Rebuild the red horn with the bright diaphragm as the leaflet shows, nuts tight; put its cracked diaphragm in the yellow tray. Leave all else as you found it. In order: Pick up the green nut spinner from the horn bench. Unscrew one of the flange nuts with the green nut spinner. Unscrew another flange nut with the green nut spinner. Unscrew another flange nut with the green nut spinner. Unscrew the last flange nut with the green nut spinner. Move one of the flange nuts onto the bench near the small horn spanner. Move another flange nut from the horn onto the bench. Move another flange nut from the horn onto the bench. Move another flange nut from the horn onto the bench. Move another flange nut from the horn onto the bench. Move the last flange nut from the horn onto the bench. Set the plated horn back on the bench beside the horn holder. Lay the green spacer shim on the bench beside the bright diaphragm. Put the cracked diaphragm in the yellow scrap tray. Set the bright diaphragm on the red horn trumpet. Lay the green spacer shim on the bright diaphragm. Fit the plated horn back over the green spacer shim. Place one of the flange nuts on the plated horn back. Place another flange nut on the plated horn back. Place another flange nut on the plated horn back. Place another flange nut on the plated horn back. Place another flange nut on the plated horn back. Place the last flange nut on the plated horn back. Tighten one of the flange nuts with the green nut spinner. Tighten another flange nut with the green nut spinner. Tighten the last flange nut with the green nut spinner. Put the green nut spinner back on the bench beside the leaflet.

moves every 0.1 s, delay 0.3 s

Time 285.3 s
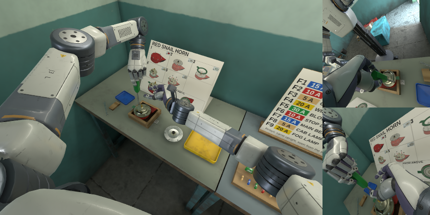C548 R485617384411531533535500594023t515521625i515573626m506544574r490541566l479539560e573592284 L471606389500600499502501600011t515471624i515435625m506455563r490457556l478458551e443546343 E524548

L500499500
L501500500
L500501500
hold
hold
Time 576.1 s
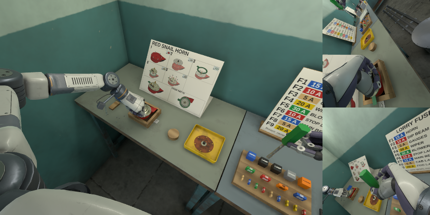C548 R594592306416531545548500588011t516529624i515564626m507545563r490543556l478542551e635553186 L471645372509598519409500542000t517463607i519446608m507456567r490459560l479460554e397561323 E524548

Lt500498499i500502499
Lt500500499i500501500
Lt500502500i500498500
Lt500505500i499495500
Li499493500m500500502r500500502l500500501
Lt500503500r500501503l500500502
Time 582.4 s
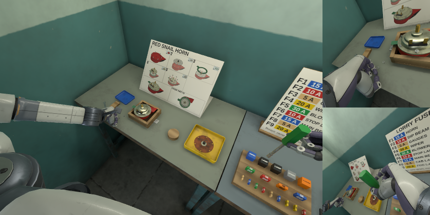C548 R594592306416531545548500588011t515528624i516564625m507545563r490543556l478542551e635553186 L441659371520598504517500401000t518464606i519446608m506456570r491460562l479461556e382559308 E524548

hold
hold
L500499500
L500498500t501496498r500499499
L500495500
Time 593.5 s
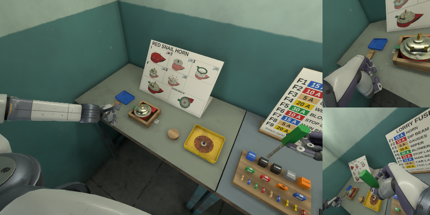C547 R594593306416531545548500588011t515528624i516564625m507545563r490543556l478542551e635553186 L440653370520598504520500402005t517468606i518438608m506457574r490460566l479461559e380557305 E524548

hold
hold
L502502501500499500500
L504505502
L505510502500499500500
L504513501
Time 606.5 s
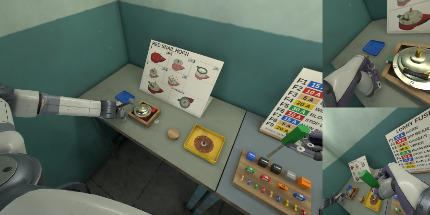C548 R594593306416531545548500588011t515529624i516565626m507545563r490543556l478542551e635553186 L449659381520598507534500406000t518464606i519446608m507457567r491459560l479460554e390565316 E524548

L496489497
L494487496
L495491497
hold
Rt503512497
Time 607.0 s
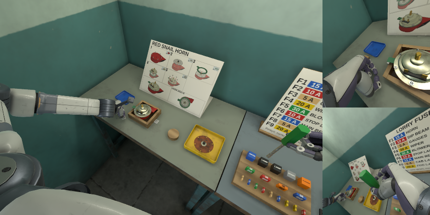C548 R594593306416531545548500588011t515529624i516565626m507545563r490543556l478542551e634553186 L449656380520598507534500406000t518464606i519446608m507456566r490458559l478460553e389563315 E524548

hold
hold
L500497500
L501494500500503500500
L503486502500510500500
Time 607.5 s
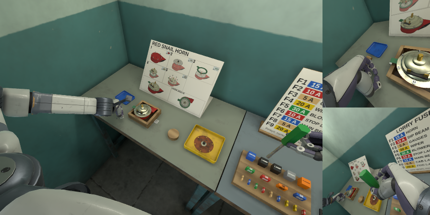C548 R594593306416531545548500588011t516529624i516565626m507545563r490543556l478542551e635553186 L447654380520598507534500406000t518464606i519446608m507456566r490458559l478460553e387562314 E524548

L506479504500518500500
L508472505500526500500
L510469506500532500500e492483493
L513472508500532500500
L515477509500530500500
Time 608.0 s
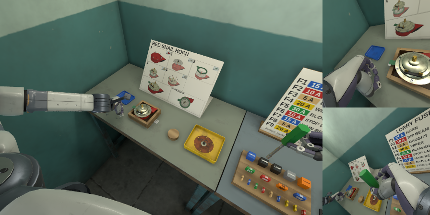C548 R594593306416531545548500588011t516529624i516565626m507545563r490543556l478542551e635553186 L449648380521598504521500402000t518464606i519446608m507456566r490458559l478460553e385560312 E524548

L517483509500529500500
L520489511500529500500
L524496512500529500500
L526501513500529500500
L525507513500529500500
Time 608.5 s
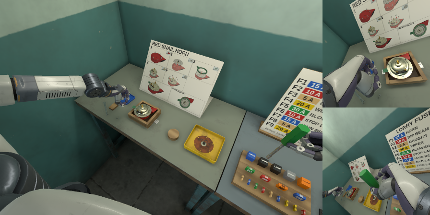C548 R594593306416531545548500588011t516529624i516565626m507545563r490543556l478542551e635553186 L456636384520598493468500405000t518464606i519446608m507456566r490458559l478460553e384554311 E524548

L522513511500528500500
L515515506500521499500
L507512502501512499500
L501506500501505500500
Rt501511497
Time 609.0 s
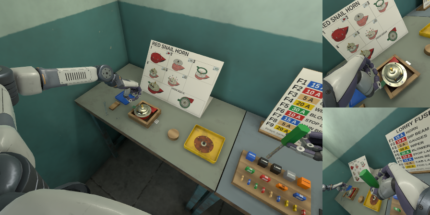C548 R594593306416531545548500588011t516529624i516565626m507545563r490543556l478542551e634553186 L467637390513598484426499433000t518464606i519446608m507456566r490458559l478460553e396558323 E524548

hold
Lt501497498i500503499
hold
L501502499
L504506496
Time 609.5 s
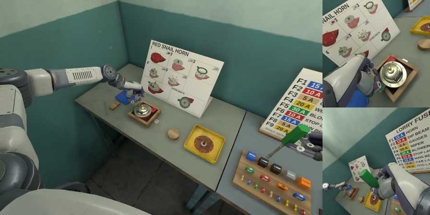C547 R594593306416531545548500588011t516529624i516565626m507545563r490543556l478542551e635553186 L469640391512598483419500441000t518464606i519446608m507456566r490458559l478460553e399562325 E524548

L505510495
L503510497
L501508499
L500506500
L500504500
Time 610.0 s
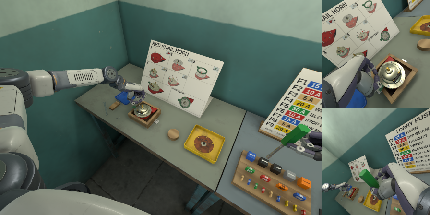C547 R594593306416531545548500588011t516529624i516565626m507545563r490543556l478542551e635553186 L471642390512598483419500441000t518464606i519446608m507456566r490458559l478460553e400562325 E524548

L500502500
L500501500
L500502500
hold
Ri502487496 L500502500
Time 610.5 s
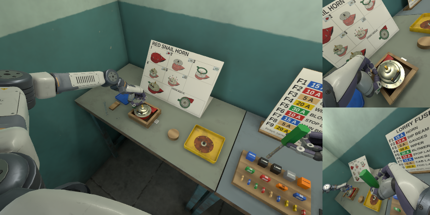C548 R594593306416531545548500588011t516529624i516565626m507545563r490543556l478542551e635553186 L471645389512598483419500441000t518464606i519446608m507456566r490458559l478460553e401564325 E524548

hold
L500502500
hold
hold
Lt500498500
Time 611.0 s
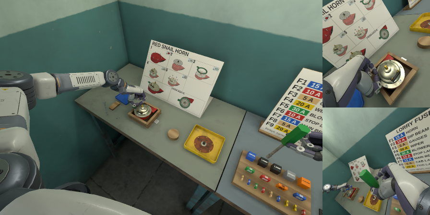C547 R594593306416531545548500588011t516528624i516564625m507545563r490543556l478542551e635553186 L471646390512598483419500441000t518464605i519446609m507456566r490458559l478460553e401564326 E524548

L500500500
hold
L500500499
hold
Li501504497
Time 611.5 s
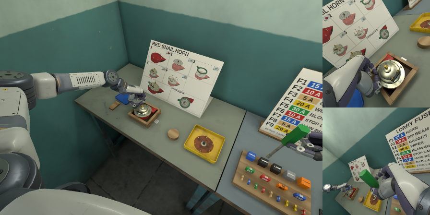C547 R594593306416531545548500588011t516528624i516564625m507545563r490543556l478542551e635553186 L471646390512598483419500441000t518464606i519446609m507456566r490458559l478460553e401564326 E524548

L499501500
hold
L500502500
hold
hold
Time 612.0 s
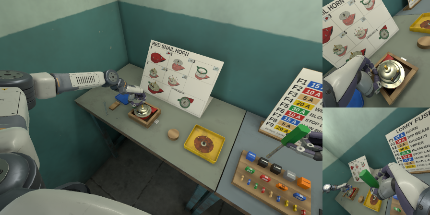C548 R594593306416531545548500588011t516528624i516564625m507545563r490543556l478542551e635553186 L471646389512598483419500441000t518464606i519446608m507456566r490458559l478460553e401564325 E524548

hold
hold
L500503499
hold
hold
L500503500
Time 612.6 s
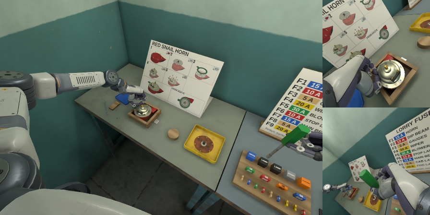C547 R594593306416531545548500588011t516528624i516564625m507545563r490543556l478542551e635553186 L471646390512598483419500441000t518464606i519446608m507456566r490458559l478460553e401564326 E524548

hold
hold
L500503500498501500500
L500503500497501500500
L500503500497501500500
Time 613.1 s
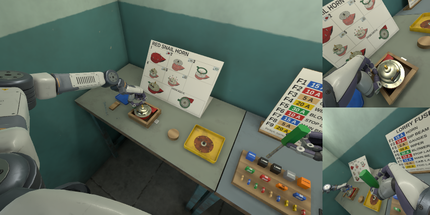C547 R594593306416531545548500588011t516528624i516564625m507545563r490543556l478542551e635553187 L471646390512598483419500441000t518464605i519446608m507456566r490458559l478460553e401564326 E524548

L500503500497500500500
L500503500496500500500
L500502500496501499500
L500502500496501499500
L500502501497501500500
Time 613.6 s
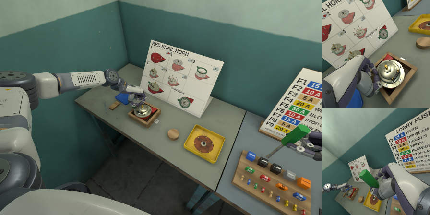C547 R594593306416531545548500588011t516528624i516564625m507545563r490543556l478542551e634553186 L471646389512597479419498442000t518464605i519446608m507456566r490458559l478460553e402565326 E524548

hold
L500501500499500500500
hold
hold
Lt500499500i500503498
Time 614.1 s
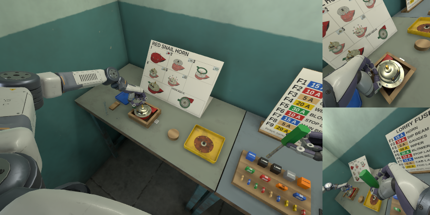C547 R594593306416531545548500588011t516528624i516564625m507545563r490543556l478542551e635553186 L471646389513596474418495443000t519464605i519446608m507456566r490458559l478460553e404566328 E524548

Li500501499
Lt500501500i500499500
Lt500504501i500497500
Lt500506501i500495500
hold
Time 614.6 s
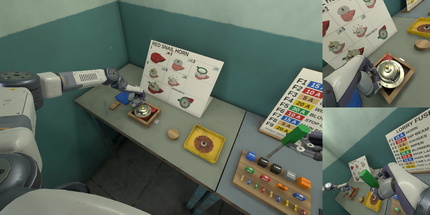C547 R594593306416531545548500588011t516528624i516564625m507545563r490543556l478542551e635553186 L471646389513595473418495443000t518464605i519446608m507456566r490458559l478460553e404566327 E524548

hold
Lt499499500i499497500m500501503r500500502l500500502
Lm500501505r500500503
Lm500500506r500500504
Ll500500502
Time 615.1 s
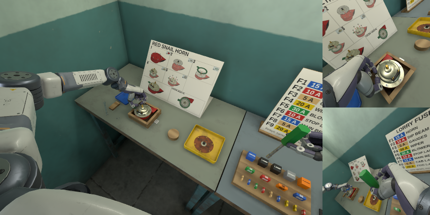C548 R594593306416531545548500588011t516528624i516564625m507545563r490543556l478542551e635553186 L471646389513595473418495443006t518469606i519441608m507456566r490458559l478460553e404566327 E524548

Lm500500503r500500502
Lr500500502l500500502
L500498500r500500502
L500495500501499500500l501500501
L498489499502496501500r500501501l501500501
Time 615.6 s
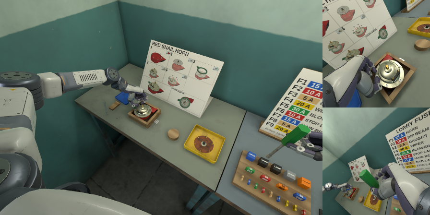C548 R594593306416531545548500588011t516528624i516564625m507545563r490543556l478542551e635553186 L471646389513595473418495443005t518467606i518438608m507456573r490459563l478460557e404566327 E524548

L494483498503491503500r500501501
L488478495505484505500l500501501
L484476492507479506500e473470483
L478480489508477507500
L473488487507476508500
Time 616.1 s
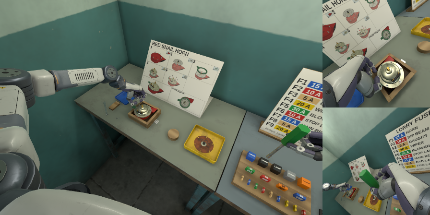C548 R594593306416531545548500588011t516528624i516564625m507545563r490543556l478542551e634553186 L469641389512597477424495436005t518467606i518438608m507457574r490459565l478460558e400563326 E524548

L469496486506474509500l501500501
L467505487506472510500
L468513488506470512500
L474524491505469513500
L481533494504469513500
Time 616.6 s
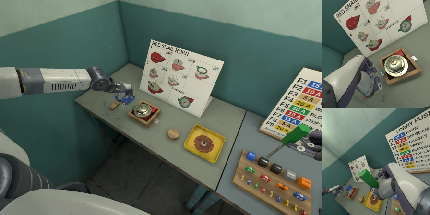C547 R594592306416531545548500588011t516528624i516564625m507545563r490543556l478542551e635553186 L456634383504600493458496409005t518467606i518438608m507457574r490460566l479461559e387552315 E524548

L487536497503471513500
L491533498502476511500
L494524498501484508500e522510519
L496515498500491505500
hold
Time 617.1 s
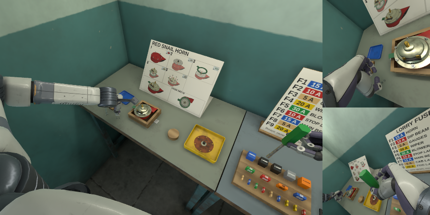C548 R594592306416531545548500588011t516528624i516564625m507545563r490543556l478542551e634553186 L444648379485599498509499400005t518467606i518438608m507457574r490460566l479461560e390557317 E524548

hold
hold
L500501500500503500500
L501502499500506500500
L501503497499510500500
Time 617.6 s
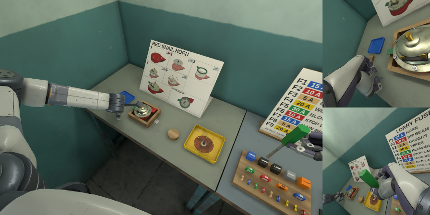C548 R594593306416531545548500588011t516528624i516564625m507545563r490543556l478542551e635553186 L443654378479598496521500402005t518467606i518438608m507457574r490460566l479461560e396560323 E524548

L501505496499512500500
L500509497500510500500
L500513498
L500511500500502500500
L500507501
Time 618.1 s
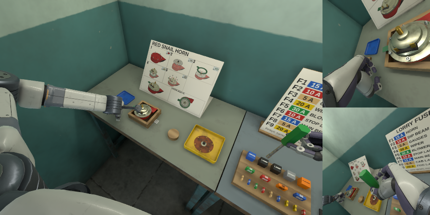C547 R594593306416531545548500588011t516528624i516564625m507545563r490543556l478542551e635553186 L443655378479598498507500400005t518467606i518438608m507457574r490460566l479461560e394560321 E524548

L500503500
hold
hold
hold
Lt500496500i500504500
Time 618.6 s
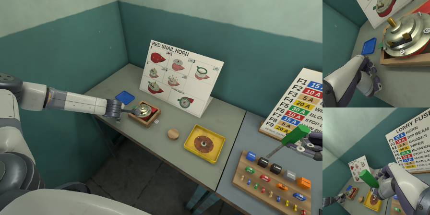C547 R594593306416531545548500588011t516528624i516564625m507545563r490543556l478542551e634553186 L443659377479598499503500400005t518467606i518439607m507457574r490460566l479461560e395561321 E524548

hold
Li500504500
Lt500498501i501504501
Li501504501
Lt500498500i501504500
Lt500497500i500505500
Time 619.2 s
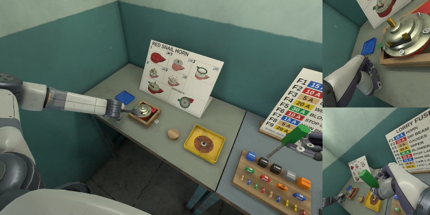C547 R594593306416531545548500588011t516528624i516564625m507545563r490543556l478542551e635553186 L443659377479598499503500400000t518464606i518442607m507457574r490460566l479461560e395562321 E524548

Lt500501499i500501500
L499502500t500498497i500503498m500500498r500500498l500500498
L499502500500500500500m500500497r500500497
Lt500496498i500503499m500500497l500500497
Lm500500497r500500497
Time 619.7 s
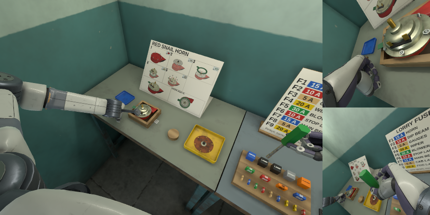C547 R594593306416531545548500588011t516528624i516564625m507545563r490543556l478542551e634553186 L443659377479598499504500400000t517464607i519446608m507457574r490460566l479461560e395561321 E524548

Lm500500497r500500497l501500498
Lt501496498m500500497l501499498
hold
Lm500499498r500499498l500499498
hold
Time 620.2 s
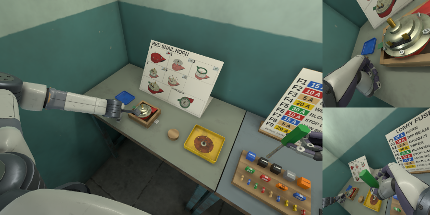C547 R594593306416531545548500588011t516528624i516564625m507545563r490543556l478542551e634553186 L443659378479598499503500400000t517464606i519446608m507456569r490460561l479460556e395562321 E524548

L499500500
L499497500
L499494500
L499490500t500497499
L498487498m500501501r500500501l500500501
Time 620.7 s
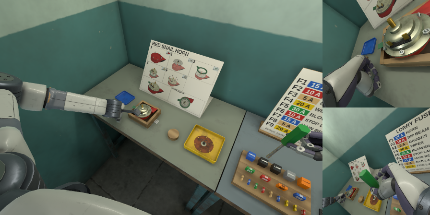C548 R594593306416531545548500588011t516528624i516564625m507545563r490543556l478542551e634553186 L443659377479598499503500400000t518464606i519446608m507455566r490459559l479459554e395562321 E524548

L498489498
Rt501510498i501486495 L499494499
hold
hold
Rt502513497i502489496
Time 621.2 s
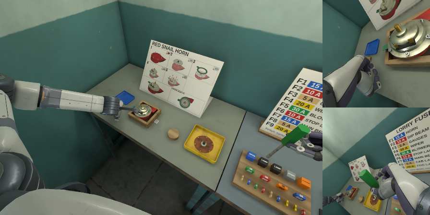C547 R594593306416531545548500588011t516528624i516564625m507545563r490543556l478542551e635553186 L442654377479598499503500400000t517464607i519446608m507456567r490459560l478459554e392560320 E524548

hold
L500497500
L501494500500498500500
L504486502500493500500
L508477503500487500500e507492508
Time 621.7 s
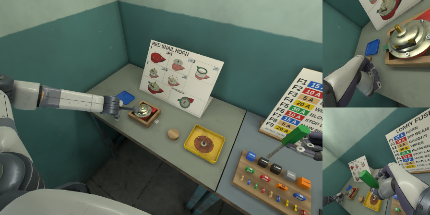C548 R594593306416531545548500588012t516527624i515563624m507545563r490543556l478542551e635553186 L442654377479598499503500400000t517464607i519446608m507456567r490459560l478459555e392559319 E524548

L512468505500480500500
L515465506500475500500
L522468508500472500500
L529475510500471500500
L539485514500471500500
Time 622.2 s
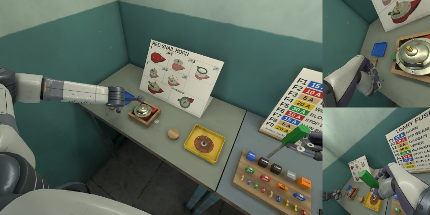C548 R594593306416531545548500588012t516527624i515563624m507545563r490543556l478542551e635553186 L446643378480598495525500403000t517464607i519446608m507456567r490459560l478459555e395557322 E524548

L547493516499471501500
L550500516499471501500e568510528
L548505515500472500500e567511521
L537511512500475500500
Rt500513497 L526515508500480500500
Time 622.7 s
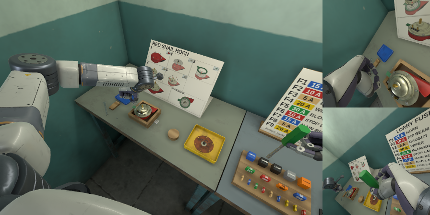C548 R594593306416531545548500588012t516527624i515563624m507545563r490543556l478542551e635553186 L465633384485598485570500428000t517464607i519446608m507456567r490459560l478459555e416558335 E524548

L513514505501487500500t501496498i501503498
L505511502501493500500m500500499r500499499l501500499
L500506501
L500502500500499500500t500497499
Li500502499m500500501r500500501l500501501
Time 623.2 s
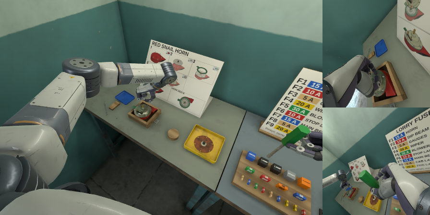C548 R594593306416531545548500588012t515527624i515563624m507545563r490543556l478542551e634553186 L479639389491598481591500458000t517464607i519446608m507456567r490459560l478459555e442565342 E524548

L500500500
Lt500497498
hold
L499501500
L500504501
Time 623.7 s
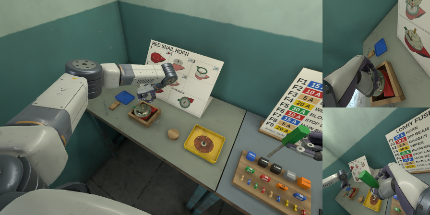C548 R594593306416531545548500588012t515527624i515563624m507545563r490543556l478542551e634553186 L480640389491598481591500459000t517464607i519446608m507456567r490458560l478460555e443566342 E524548

L501507503
L501508502
L501507501
Rt502513497i501489497 L500506500
L500505500
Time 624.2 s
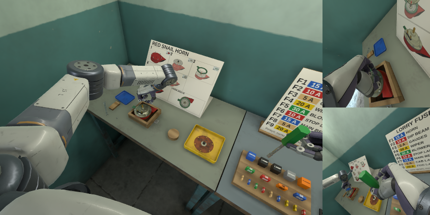C548 R594593306416531545548500588012t515527624i515563624m507545563r490543556l478542551e635553186 L480642389491598481591500459000t517464607i519446608m507456568r490458560l478460555e444567341 E524548

L500504500
hold
L500502500
hold
L500502500
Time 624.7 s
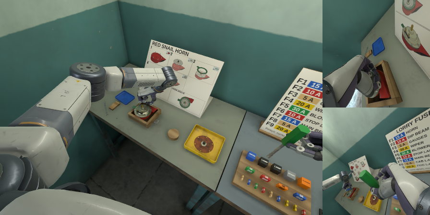C548 R594593306416531545548500588011t515528624i515564625m507545563r490543556l478542551e635553186 L480645390491598481591500459000t517464607i519446608m507456568r490458560l478460555e445568341 E524548

hold
L500501500
hold
hold
Lt500498499i500501499
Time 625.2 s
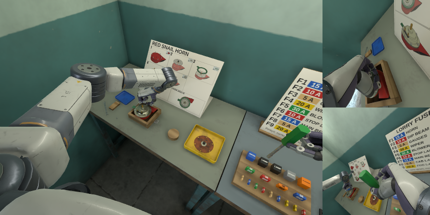C548 R594593306416531545548500588011t515528624i515564625m507545563r490543556l478542551e635553186 L480646390491598481591500459000t517464607i519446608m507456568r490458560l478460555e446569341 E524548

Lt499500500i500501500
Lt500502500i500498500
Lt500505501i499495500
Lt500505500i499493500m500500502r500500501l500500501
Lt500502500i499494500r500501503l500500502
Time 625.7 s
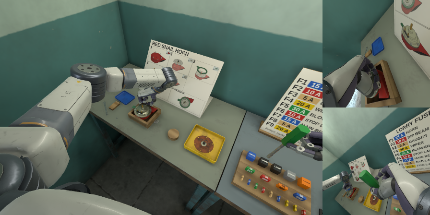C548 R594593306416531545548500588011t515528624i515564625m507545563r490543556l478542551e635553186 L480646390491598481591500459000t517464607i519446608m507456568r490458560l478460555e445569341 E524548

Lm500500502r500502503l500500503
Lm499500504r500501503l500500502
Lm499500504l500500502
Lm500500502r500500502
Lt501500500m500500502
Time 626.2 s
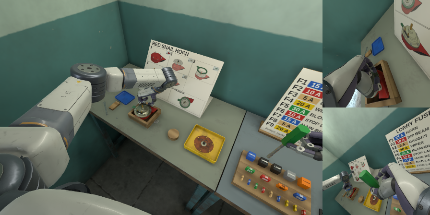C548 R594593306416531545548500588011t515528624i515564625m507545563r490543556l478542551e635553186 L480646390491598481591500459005t517468607i518438608m507457570r490460563l478460557e445569341 E524548

Ll501501501
L500499500
L500497500
L499492499500502500500
L497485498500504500500
L491479497500509500500
L483475495500514500500e468478500
